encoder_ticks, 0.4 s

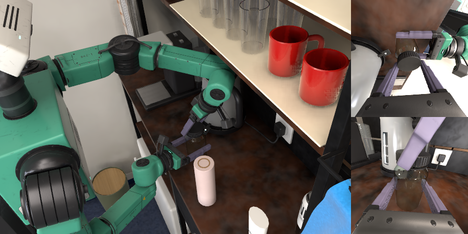R joints -12 -5 -34 82 -110 -18 -77, 474 88 52, 93 30 -21, 31 -95 0, 67. L joints 88 9 -101 50 -92 107 -29, 456 94 125, -26 39 -88, -92 -37 11, 58. Torso joints 822. Camera 196 -606 864, 21 70 -68, 91 -39 -12
1909,1989,1657,2977,792,1842,1174,67,3050,2150,902,2619,1003,3268,1716,58,822

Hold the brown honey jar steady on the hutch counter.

1906,1986,1658,2978,793,1844,1169,58,3048,2151,901,2621,1003,3267,1716,80,822
